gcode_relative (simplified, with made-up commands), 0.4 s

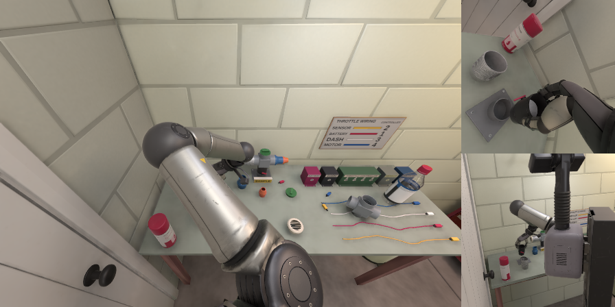R 380 -390 111, 17 -7 -98, 76 64 8, 41, tips 13 14 105, 17 67 105, 3 67 105, -11 59 102. Base. Head -57 41. Camera 96 -73 641, 41 -63 -66, -84 -54 0

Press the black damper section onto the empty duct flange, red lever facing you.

G91 G1 X-6.2 Y6.6 Z-9.8 A2.7 B6.1 C14.7 S26.2
M100 (ring) -0.6 2.9 1.0
